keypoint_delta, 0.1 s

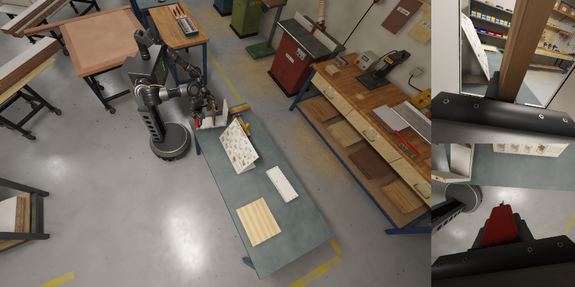R -87 1069 757, 0 100 0, 65 0 -76, 42. L 32 1426 1090, 17 0 -98, -98 0 -17, 16. Base. Camera 1575, 3 88 48, 100 -4 0

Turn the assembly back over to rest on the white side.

R498498501506500492494500507 L499503500516498503485499497 B500500500
